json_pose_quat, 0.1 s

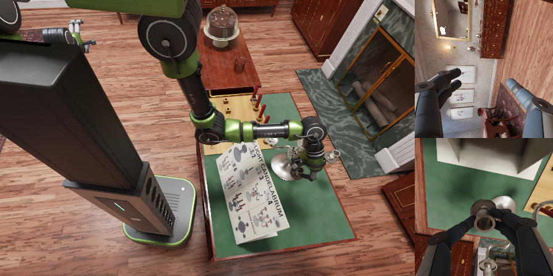R 46 -698 1017, 5 -1 -100, 83 56 3, 19, tips 0 -19 144, 12 17 146, -12 17 146. L 501 325 1232, 95 24 -18, -17 -4 -98, 80, tips 0 49 146, 12 -48 147, -12 -48 147. Base. Camera -347 -345 1817, 53 5 -85, 12 -99 2
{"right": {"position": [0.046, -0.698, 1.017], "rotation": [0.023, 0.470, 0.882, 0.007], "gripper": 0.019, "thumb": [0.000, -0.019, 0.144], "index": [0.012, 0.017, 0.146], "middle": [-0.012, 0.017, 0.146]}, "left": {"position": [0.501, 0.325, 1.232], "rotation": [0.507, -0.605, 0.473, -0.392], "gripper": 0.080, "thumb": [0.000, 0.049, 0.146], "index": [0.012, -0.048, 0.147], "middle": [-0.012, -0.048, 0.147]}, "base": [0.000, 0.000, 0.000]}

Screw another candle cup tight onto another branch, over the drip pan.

{"right": {"position": [0.045, -0.698, 1.018], "rotation": [0.018, 0.714, 0.700, 0.008], "gripper": 0.004, "thumb": [0.000, -0.007, 0.140], "index": [0.012, 0.006, 0.143], "middle": [-0.012, 0.004, 0.142]}, "left": {"position": [0.501, 0.326, 1.232], "rotation": [0.506, -0.605, 0.473, -0.393], "index": [0.012, -0.048, 0.146], "middle": [-0.012, -0.048, 0.146]}}
